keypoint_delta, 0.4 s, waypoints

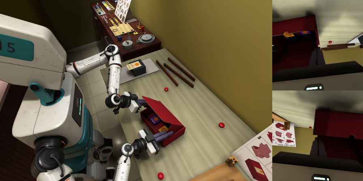R 101 765 374, 85 27 45, -47 -2 88, 2. L -2 731 559, 68 63 38, -50 1 87, 2. Base. Camera 874, -8 74 67, 99 11 0

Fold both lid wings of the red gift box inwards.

R502499502501505493498505501 L499502501490506512506505483 B500500500
